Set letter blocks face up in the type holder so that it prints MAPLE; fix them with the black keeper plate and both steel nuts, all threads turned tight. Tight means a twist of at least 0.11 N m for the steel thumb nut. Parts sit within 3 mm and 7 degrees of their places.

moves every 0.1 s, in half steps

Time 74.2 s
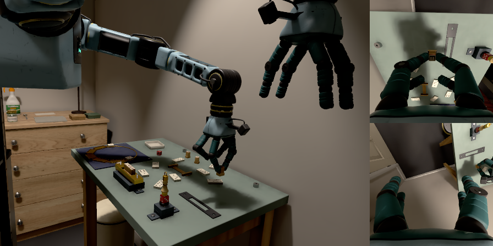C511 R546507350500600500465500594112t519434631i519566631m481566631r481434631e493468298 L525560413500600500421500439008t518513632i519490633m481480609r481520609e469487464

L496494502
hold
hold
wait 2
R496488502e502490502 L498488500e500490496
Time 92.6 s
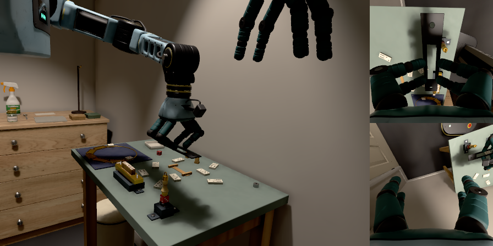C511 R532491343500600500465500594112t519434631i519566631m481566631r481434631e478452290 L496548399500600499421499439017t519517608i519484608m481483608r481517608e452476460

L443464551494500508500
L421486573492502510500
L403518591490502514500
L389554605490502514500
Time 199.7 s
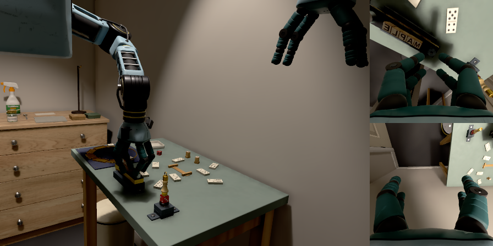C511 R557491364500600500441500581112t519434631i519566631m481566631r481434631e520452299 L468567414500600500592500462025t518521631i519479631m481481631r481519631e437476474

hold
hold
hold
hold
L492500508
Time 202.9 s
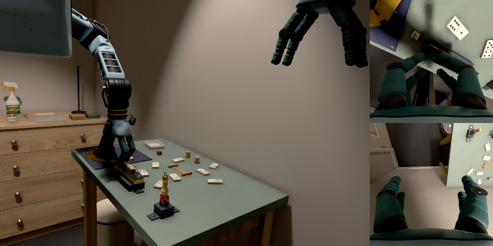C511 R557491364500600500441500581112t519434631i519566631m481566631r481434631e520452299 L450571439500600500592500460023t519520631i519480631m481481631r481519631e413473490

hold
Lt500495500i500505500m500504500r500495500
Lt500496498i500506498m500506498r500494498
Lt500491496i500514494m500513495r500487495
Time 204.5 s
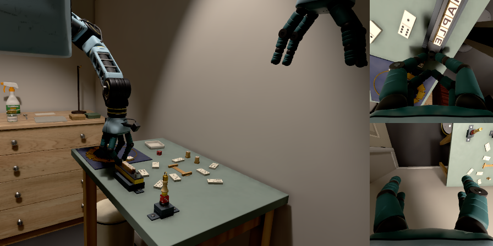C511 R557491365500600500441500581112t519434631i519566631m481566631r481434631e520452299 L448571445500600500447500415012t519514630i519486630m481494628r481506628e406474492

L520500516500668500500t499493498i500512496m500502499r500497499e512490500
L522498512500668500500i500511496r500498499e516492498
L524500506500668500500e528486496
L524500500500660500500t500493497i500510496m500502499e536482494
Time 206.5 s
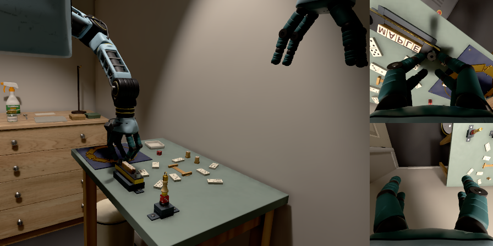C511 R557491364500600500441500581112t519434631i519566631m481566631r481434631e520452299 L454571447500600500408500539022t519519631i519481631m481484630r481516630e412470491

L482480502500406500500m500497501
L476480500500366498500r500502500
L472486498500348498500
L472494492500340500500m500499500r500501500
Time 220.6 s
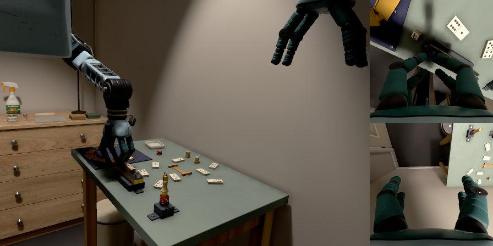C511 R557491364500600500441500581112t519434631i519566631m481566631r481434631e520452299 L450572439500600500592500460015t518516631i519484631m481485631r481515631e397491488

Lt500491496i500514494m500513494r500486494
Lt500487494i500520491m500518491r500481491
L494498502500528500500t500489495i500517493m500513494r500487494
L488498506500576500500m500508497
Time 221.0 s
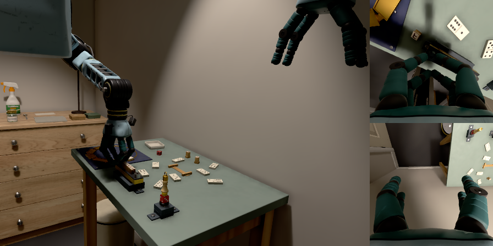C511 R557491364500600500441500581112t519434631i519566631m481566631r481434631e520452299 L450572439500600500591500458012t518514630i519486630m481494627r481506627e397491488

L484498512500620500500t500490496r500493497
L482498518500650500500m500507497
L486498522500662500500t500491497i500515494m500507497e512456518
L490498524500666500500m500506497r500494497e514456516
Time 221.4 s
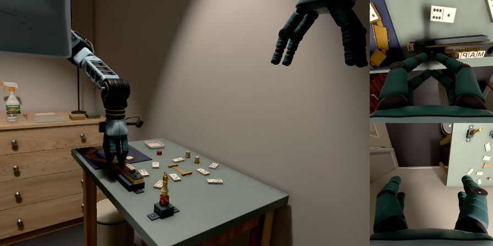C511 R557491364500600500441500581112t519434631i519566631m481566631r481434631e520452299 L448572441500600500543500410012t518514630i519486631m481494627r481506628e398486490

L496498526500668500500i500514494m500505498r500494498e518452516
L500498526500668500500t500492497i500514495r500495498e520456512
L506498524500668500500i500513495m500504498e526456510
L512498522500668500500t500493498i500512496m500503499r500496499e532460506
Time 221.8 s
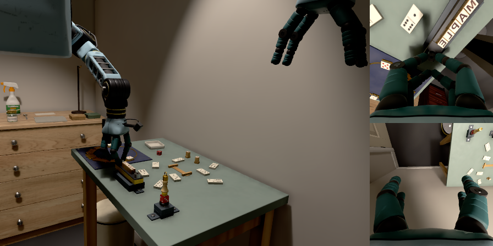C511 R557491365500600500441500581112t519434631i519566631m481566631r481434631e520452299 L448572444500600500467500406012t518514630i519486631m481494628r481506628e401479492

L516498518500668500500i500511496r500497499e540462502
L520498514500668500500t500494498m500502499e546460500
L524498510500668500500t500495498i500509496m500501499r500499499e538472498
L524498504500668500500t500496498i500508497m500499500r500501500e538480494
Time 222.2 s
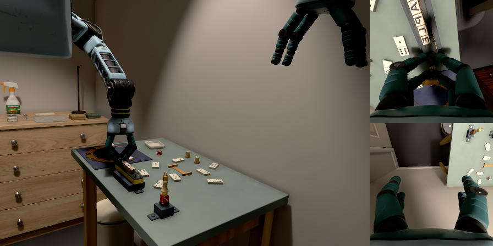C511 R557491365500600500441500581112t519434631i519566631m481566631r481434631e520452299 L451572447500600500406500467013t518515631i519486631m481493628r481507628e407473492

L520498500500642500500t500496499i500506498m500499501e532490492
L512500498500594500500i500507497e526490494
L506498498t500493498i500511496m500504499r500496499e516494496
Le508496498
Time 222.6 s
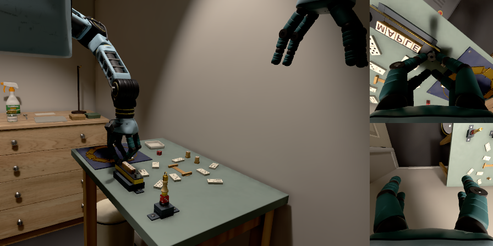C511 R557491364500600500441500581112t519434631i519566631m481566631r481434631e520452299 L454572447500600500407500538013t519515631i519486631m481492629r481507628e411471491

Li500510497m500503499r500497499
Lt500495498i500508498m500501500r500499500
Lt500496499i500506499m500499501r500502501
Lt500498499i500503499m500499500r500501500
Lt500499500i500500499m500501500r500499500
L498498500t500502500i500498500m500499500r500501500
Lt500504500i500496500m500496500r500504500
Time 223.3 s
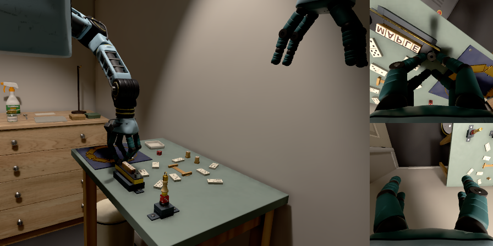C511 R557491364500600500441500581112t519434631i519566631m481566631r481434631e520452299 L454572447500600500408500540016t519517631i519484631m481492629r481508629e411471491

Lt500504500i500496500
Li500498500m500494500r500506500
Lt500501500i500499500m500493501r500507501
Lm500494502r500507502
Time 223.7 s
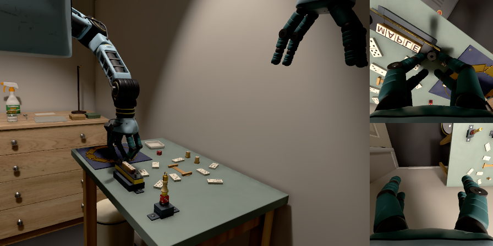C511 R557491364500600500441500581112t519434631i519566631m481566631r481434631e520452299 L454572447500600500408500540022t519520631i519481631m481486629r481513629e411471491

L492492502500474500500i500499500m500495502
L486482502500428500500r500504501
L478476502500384500500
L474482498500356500500m500498500
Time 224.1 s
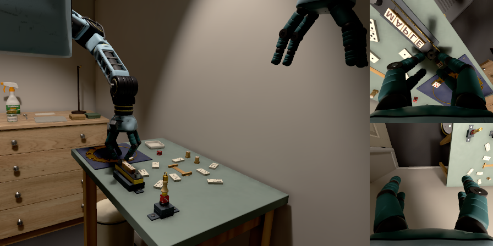C511 R557491364500600500441500581112t519434631i519566631m481566631r481434631e520452299 L452569447500600500400500503023t519520631i519481631m481482631r481519631e408472492

L474490496502344500500
L474496490500340500500
L478498486502338500500
L480500480500338500500
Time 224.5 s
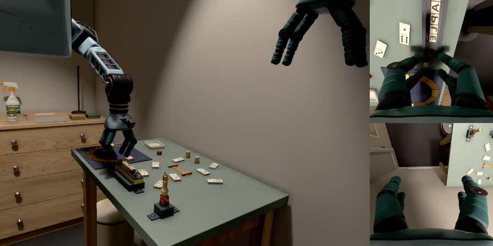C511 R557491364500600500441500581112t519434631i519566631m481566631r481434631e520452299 L449568446500600500432500427023t519520631i519480631m481480631r481519631e401477493

L486500478500338500500
L490500474500338498500e484534490
L496500474502338498500
L500500476502336500500
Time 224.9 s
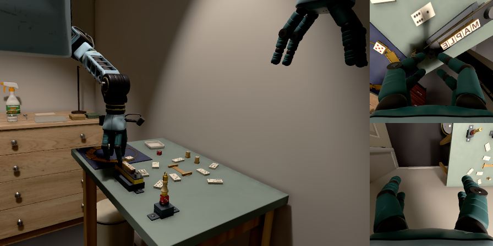C511 R557491364500600500441500581112t519434631i519566631m481566631r481434631e520452299 L448568442500600500511500401023t519520631i519480631m481480631r481520631e397482491

L506500476500336500500
L512500478500338498500
L512506482500358498500
L510520488500392498500
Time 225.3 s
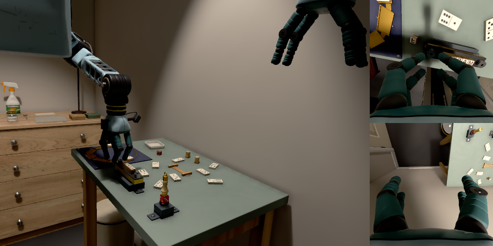C511 R557491364500600500441500581112t519434631i519566631m481566631r481434631e520452299 L449569439500600500576500434023t519520631i519480631m481480631r481520631e396489489

L506524494500432500500
L502520496500464500500
hold
hold
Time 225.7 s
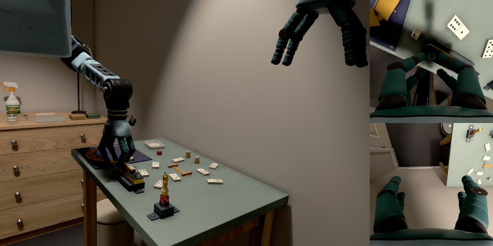C511 R557491364500600500441500581112t519434631i519566631m481566631r481434631e520452299 L450572438500600500592500460023t519520631i519480631m481480631r481520631e396492487

L498500500
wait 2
Lt500495500i500505500m500505500r500496500
hold
Lt500495500i500505500m500505500r500496500
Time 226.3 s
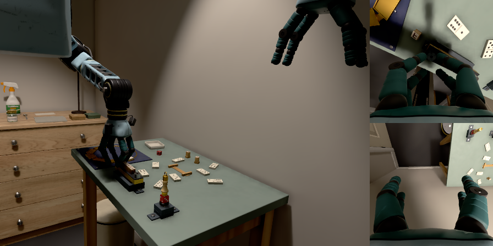C511 R557491364500600500441500581112t519434631i519566631m481566631r481434631e520452299 L450572438500600500592500460016t519516631i519484631m481484631r481517631e396492487

Lt500497499i500505499m500504499r500496499
Lt500492497i500513495m500512495r500489496
Lt500487494i500520490m500518491r500482492
L494500502500528500500t500489495i500517492m500514493r500486494e506490506
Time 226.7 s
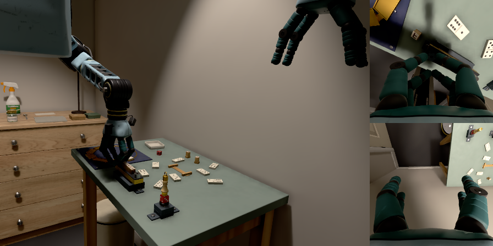C511 R557491364500600500441500581112t519434631i519566631m481566631r481434631e520452299 L450572438500600500592500460012t519514630i519486631m481495627r481507627e396492487

L488498508500574500500t500490496i500516493m500507497r500493497
L484498514500620500500t500491497i500514495m500505499r500495499
L482498518500650500500m500504499
L486498522500662500500r500496498e510456518
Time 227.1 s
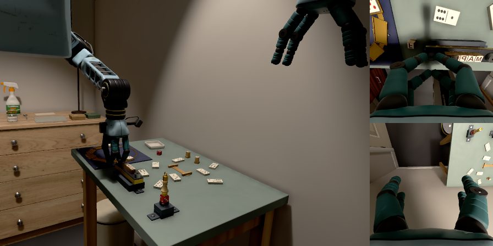C511 R557491364500600500441500581112t519434631i519566631m481566631r481434631e520452299 L448572440500600500553500415012t519514631i519485631m481494628r481507628e397488489

L490498526500666500500t500493498i500512495m500503499r500497499e514454518
L496498528500668500500t500495499i500510497m500501500r500500499e518454516
L502500528500668500500t500496499i500508497m500498501r500502501e520456514
L508500524500668500500t500496499i500506498m500497501r500503501
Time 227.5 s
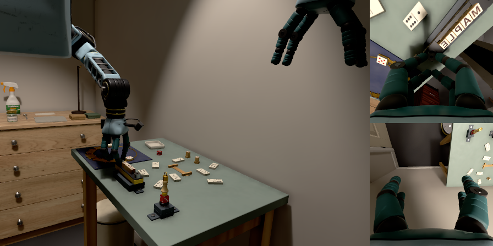C511 R557491365500600500441500581112t519434631i519566631m481566631r481434631e520452299 L448572444500600500467500406013t519515631i519485631m481493629r481508629e399481491

L514500522500668500500t500497499i500504498m500496501r500504501
L518498518500668500500t500498499m500496501r500504501
L522498514500668500500i500503499m500496501r500504501
L524498508500668500500t500497499i500505498m500499500r500501500
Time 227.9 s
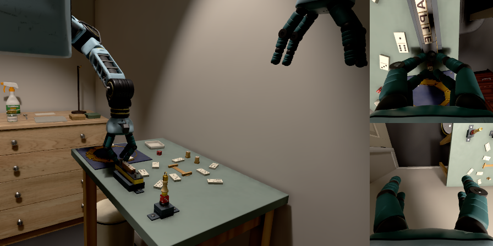C511 R557491365500600500441500581112t519434631i519566631m481566631r481434631e520452299 L450572447500600500410500457014t519515631i519485631m481489629r481512630e404476492

L524498502500668500500t500493498i500509497m500504499r500495499e558464491
L520498500502642500500t500490496i500514494m500510496r500490496
L514498500502594500500i500515494m500510496r500490496
Lt500492497i500513495m500505498r500495498
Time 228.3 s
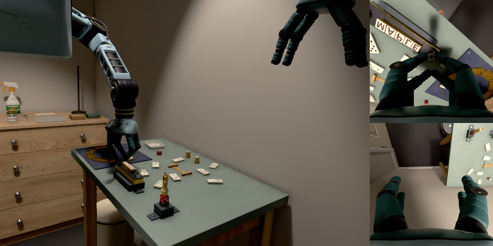C511 R557491364500600500441500581112t519434631i519566631m481566631r481434631e520452299 L454572447500600500407500536012t519514631i519486631m481494628r481507628e411471491

L502498500500518500500t500494498i500511497m500501500r500499500
Li500509497m500499500r500500501
Lt500495498i500508497m500499500r500501500
L498500500t500496499i500507498m500498501r500502501
Lt500497499i500506498m500497501r500503501
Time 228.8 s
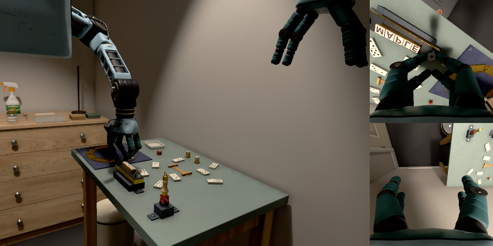C511 R557491364500600500441500581112t519434631i519566631m481566631r481434631e520452299 L454572447500600500408500540013t519515631i519485631m481492629r481509629e412470491

Lt500498499i500503499m500499500r500501500
L498498500t500499500i500500499m500501500r500499500
Lt500502500i500498500m500499500r500501500
Lt500504500i500496500m500497500r500503500
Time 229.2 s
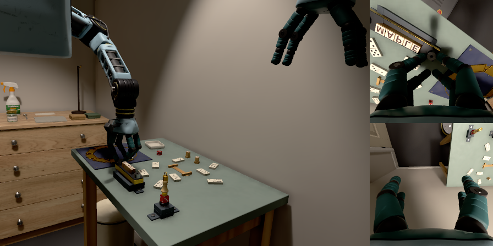C511 R557491364500600500441500581112t519434631i519566631m481566631r481434631e520452299 L454572447500600500408500540016t519516631i519484631m481492629r481509629e412470491

Li500496500m500496500r500504500
Lm500495500r500504500
Lm500494501r500505501
Lm500494502r500506502
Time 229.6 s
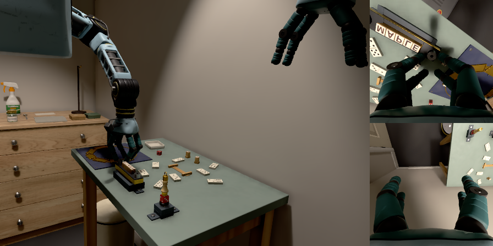C511 R557491364500600500441500581112t519434631i519566631m481566631r481434631e520452299 L454572447500600500408500540023t519519631i519480631m481486629r481514630e412470491

L492492500500474500500m500495502
L486480502500428500500m500496501r500504501
L478476502500384500500
L474480498500356500500
